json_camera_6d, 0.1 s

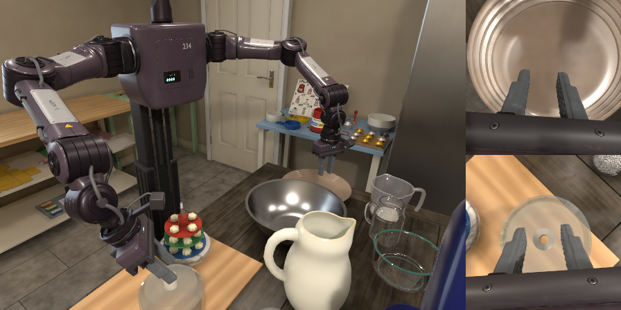R -129 226 599, 51 71 48, 25 42 -87, 38. L 343 60 1112, 0 90 43, -91 17 -37, 30. Base. Camera 618, 0 -90 -43
{"right": {"position": [-0.129, 0.226, 0.599], "rotation": [0.821, -0.570, -0.040, 0.247, 0.418, -0.874], "gripper": 0.038}, "left": {"position": [0.343, 0.060, 1.112], "rotation": [0.406, 0.389, -0.827, -0.914, 0.174, -0.367], "gripper": 0.030}, "base": [0.000, 0.000, 0.000]}

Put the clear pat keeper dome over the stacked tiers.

{"right": {"position": [-0.129, 0.241, 0.605], "rotation": [0.821, -0.570, -0.040, 0.246, 0.416, -0.875], "gripper": 0.038}, "left": {"position": [0.343, 0.060, 1.112], "rotation": [0.406, 0.389, -0.827, -0.914, 0.173, -0.367], "gripper": 0.030}, "base": [0.000, 0.000, 0.000]}
